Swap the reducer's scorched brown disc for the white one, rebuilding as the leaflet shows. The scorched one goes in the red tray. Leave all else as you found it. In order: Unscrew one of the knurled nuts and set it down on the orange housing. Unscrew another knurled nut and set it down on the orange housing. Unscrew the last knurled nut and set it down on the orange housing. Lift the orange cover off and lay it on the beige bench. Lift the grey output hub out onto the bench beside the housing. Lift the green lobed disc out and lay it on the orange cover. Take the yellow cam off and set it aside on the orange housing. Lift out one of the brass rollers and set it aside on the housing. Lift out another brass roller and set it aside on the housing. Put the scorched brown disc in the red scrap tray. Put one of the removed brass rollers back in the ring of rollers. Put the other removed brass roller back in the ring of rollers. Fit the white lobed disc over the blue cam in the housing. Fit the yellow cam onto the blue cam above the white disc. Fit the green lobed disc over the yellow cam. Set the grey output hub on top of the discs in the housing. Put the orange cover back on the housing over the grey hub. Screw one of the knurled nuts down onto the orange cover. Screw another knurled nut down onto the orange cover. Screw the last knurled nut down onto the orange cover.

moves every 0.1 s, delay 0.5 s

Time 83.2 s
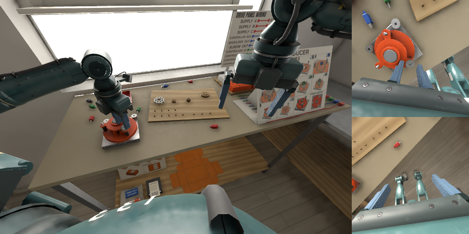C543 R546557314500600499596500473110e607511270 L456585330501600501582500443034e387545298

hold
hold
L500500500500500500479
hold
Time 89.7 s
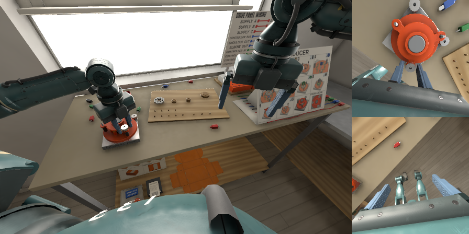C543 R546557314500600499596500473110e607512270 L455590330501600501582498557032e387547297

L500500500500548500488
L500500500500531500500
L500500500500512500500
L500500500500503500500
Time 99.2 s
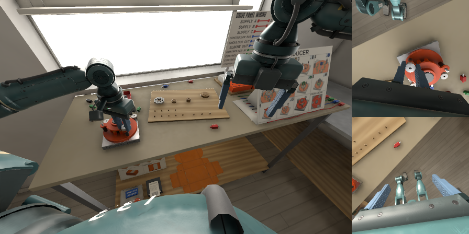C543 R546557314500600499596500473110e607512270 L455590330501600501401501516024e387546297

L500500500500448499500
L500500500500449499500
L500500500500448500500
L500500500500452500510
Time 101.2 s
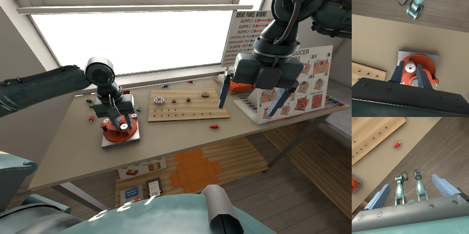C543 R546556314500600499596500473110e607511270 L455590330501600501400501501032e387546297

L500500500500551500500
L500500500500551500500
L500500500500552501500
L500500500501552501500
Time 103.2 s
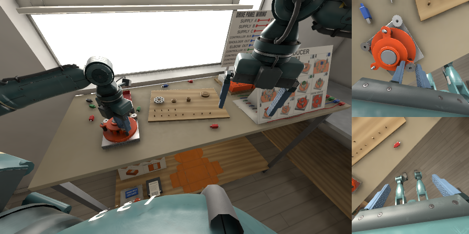C543 R546556314500600499596500473110e607511270 L455589330501600501581499442025e387545297

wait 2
L500500500500479500500
L500500500500457500500
L500500500500449500500
L500500500500448500500
L500500500500448499500
L500500500500448499500
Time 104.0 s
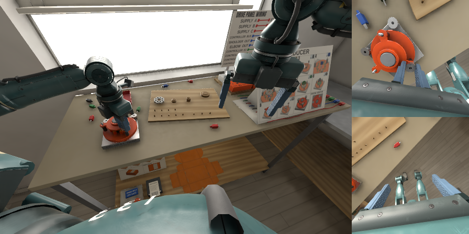C543 R546556314500600499596500473110e607511270 L455589330501600501582499443024e387545297

L500500500499448499500
L500500500499448499500e500496500
L500500500500448500500
L500500500500448500500
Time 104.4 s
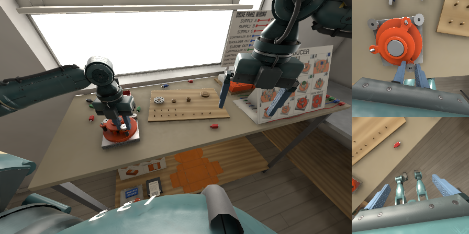C543 R546556314500600499596500473110e607511270 L455589330501600501599499516024e387546297

L500500500500448499500
L500500500500449499500
L500500500500448500500
L500500500500448500500
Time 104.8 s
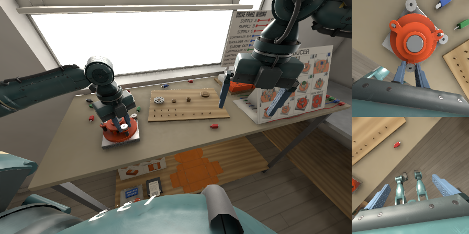C543 R546556314500600499596500473110e607511270 L455590330501600501559499581024e387545297

L500500500500448499500
L500500500500448499500e499497499
L500500500500448499500
L500500500499448499500
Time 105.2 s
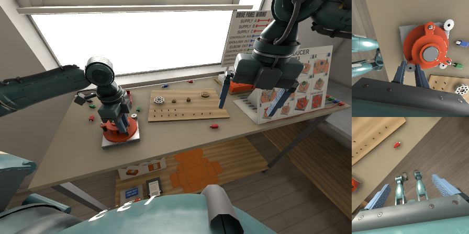C543 R546556314500600499596500473110e607511270 L455589330501600501486499599024e387546297

L500500500499449499500
L500500500500449500500
L500500500500448500500
L500500500500448499500
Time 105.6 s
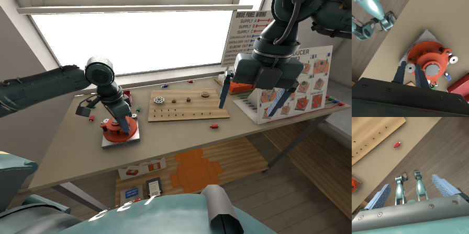C543 R546556314500600499596500473110e607511270 L455590330501600501420500560024e387545297

L500500500500448499500e499497499
L500500500500448499500
L500500500500448499500
L500500500500448499500
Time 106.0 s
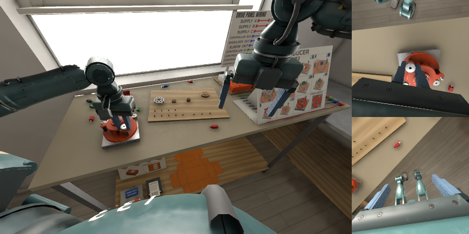C543 R546557314500600499596500473110e607511270 L455590330501600501401501487024e387546297

L500500500500448499500
L500500500500452500510
L500500500500471500508
L500500500500494500500
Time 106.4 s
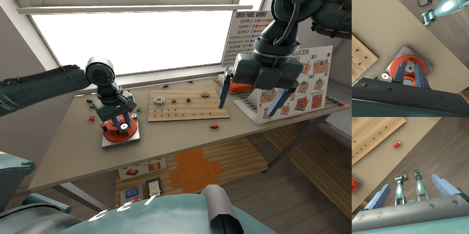C543 R546557314500600499596500473110e607511270 L455590330501600501439501421024e387546297

L500500500500522500500
L500500500500544500500e500497500
L500500500500553500500
L500500500501554500500
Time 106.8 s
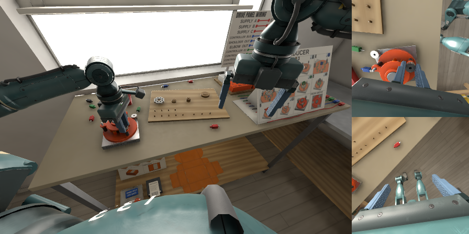C543 R546557314500600499596500473110e607511270 L455590330501600501506501400032e387546298

L500500500501554500500
L500500500500555500500
L500500500500555501500
L500500500500554501500
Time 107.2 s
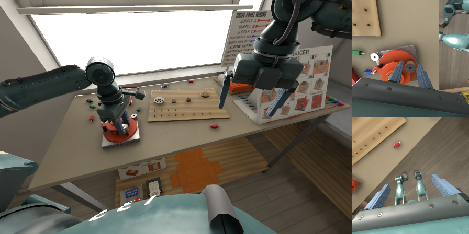C543 R546557314500600499596500473110e607511270 L455590330501600501466501406033e387546297

L500500500500554501500e499498500
L500500500500554500500
L500500500500554500500
L500501500500554501500
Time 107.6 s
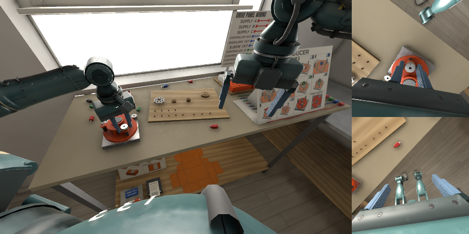C543 R546557314500600499596500473110e607512270 L455590330501600501408502461032e387546297

L500500500500554501500
L500500500500555500500
L500500500500554500500e500497500
L500500500501554500500
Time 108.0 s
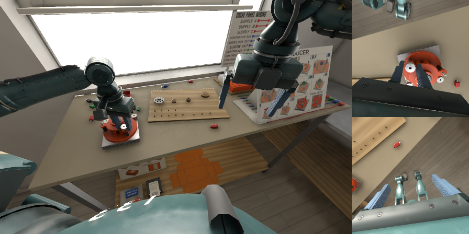C543 R546557314500600499596500473110e607512270 L455590330501600501408501540032e387546297

L500499500501555500500
L500500500500554501500
L500500500500554501500
L500500500500554500500
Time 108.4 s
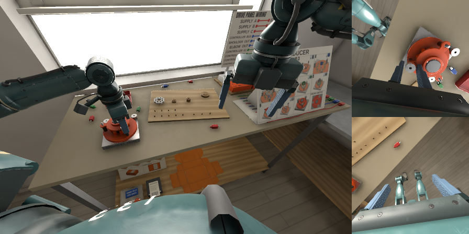C543 R546557314500600499596500473110e607511270 L455590330501600501467500594032e387546297

L500500500500554500500
L500500500501555500500e499496499
L500500500501555500500
L500500500500554500500
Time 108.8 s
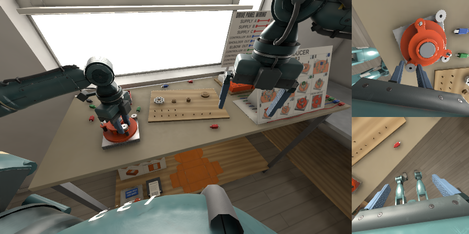C543 R546557314500600499596500473110e607511270 L455590330501600501546499589032e387546298

L500500500500554501500
L500500500501554501500
L500500500500555500500
L500500500500551500488
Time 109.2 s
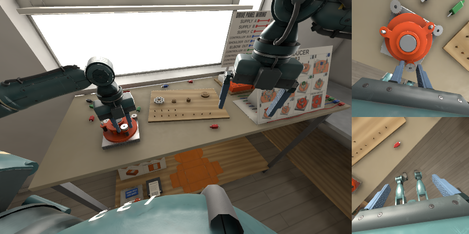C543 R546557314500600499596500473110e607511270 L455590330501600501596498527032e387545297

L500500500500532500500
L500500500500513500500
hold
hold
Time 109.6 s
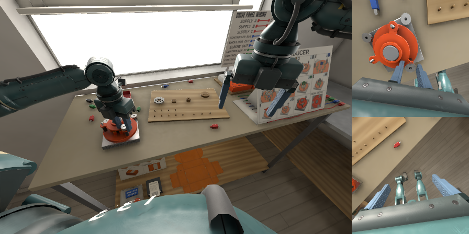C543 R546557314500600499596500473110e607511270 L455590330501600501586500448032e387546297

L500500500500499500494
hold
L500500500500500500500
hold
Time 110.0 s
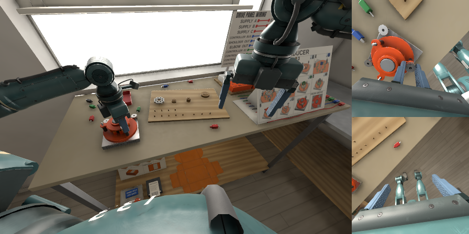C543 R546557314500600499596500473110e607511270 L455590330501600501558500419025e387546297

hold
hold
L500500500500477500500
L500500500500454500500e501497501
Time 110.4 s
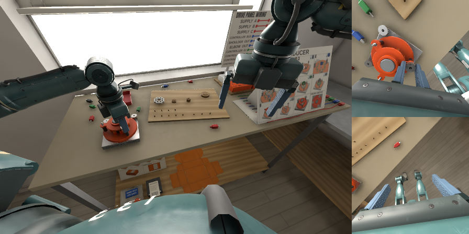C543 R546557314500600499596500473110e607511270 L455590330501600501559500419024e387546297

L500500500500446500500
L500500500500446499500
L500500500500446499500
L500500500500445499500
L500500500499445500500
L500500500499445499500e500498500
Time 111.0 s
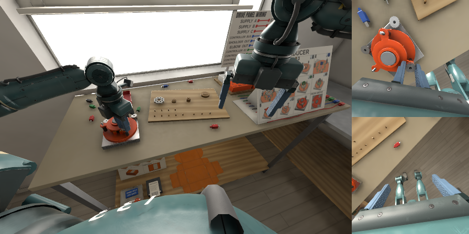C543 R546556314500600499596500473110e607511270 L455589330501600501592499461024e387545297

L500500500500445499500
L500500500500445500500
L500500500500446500500
L500500500500446499500
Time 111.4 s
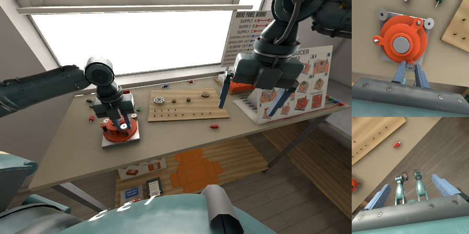C543 R546556314500600499596500473110e607511270 L455589330501600501591499540024e387546297

L500500500500445499500
L500500500500445499500e499497499
L500500500500446500500
L500500500500445500500
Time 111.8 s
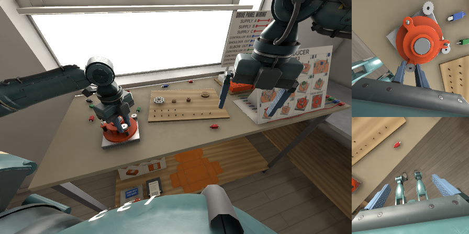C543 R546556314500600499596500473110e607511270 L455589330501600501532499595024e387546297

L500500500500445499500
L500500500500445499500
L500500500499445499500
L500500500499445499500e500498500
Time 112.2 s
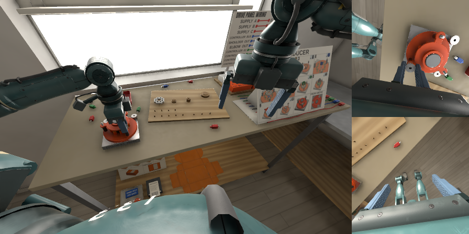C543 R546557314500600499596500473110e607512270 L455590330501600501453499588024e387546297

L500500499500445499500
L500500500500445499500
L500500500500446499500
L500500500500446499500
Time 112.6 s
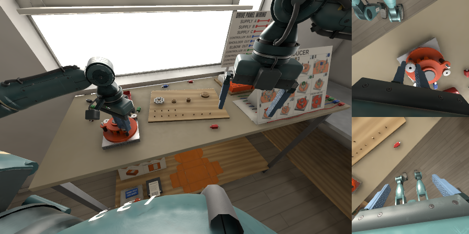C543 R546557314500600499596500473110e607512270 L455590330501600501403501525024e387546297

L500500500500445499500e499497499
L500499500499445500500
L500499500500446500500
L500499500500449499500
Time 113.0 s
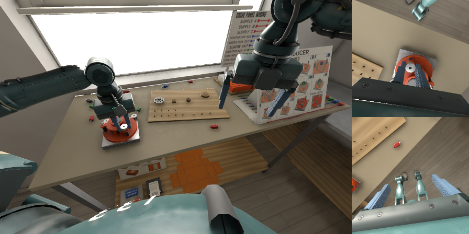C543 R546557314500600499596500473110e607512270 L455590330501600501416501446024e387546297

L500499500500468499500
L500499500500489500500
hold
L500500500500500500500
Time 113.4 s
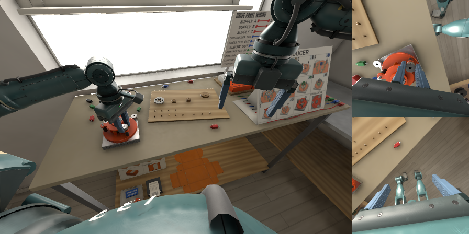C543 R546557314500600499596500473110e607512270 L455590330501600501482501402024e387546297

hold
L500499500
L500495500
L501491500500501500500
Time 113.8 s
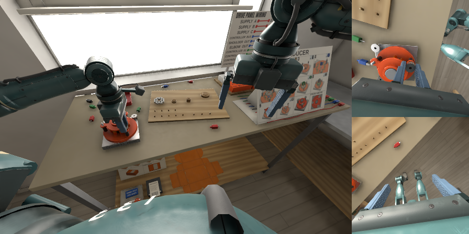C543 R546557314500600499596500473110e607512270 L455589330501600501510501401024e387546297

L501491500500506500500
L502492500500512500500
L502495500500518500500
L501498500500522500500
L501499500499523500500
L501499499499524500500
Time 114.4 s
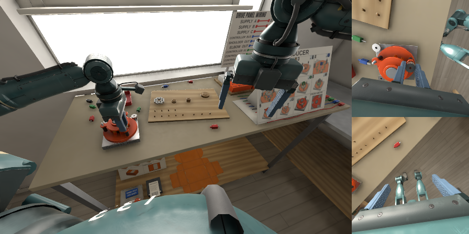C543 R546557314500600499596500473110e607512270 L455587330501600501509501400024e387545298

L502500500500524500500
L502500500500524500500e500497501
L501500500500524501500
L501499500500524501500
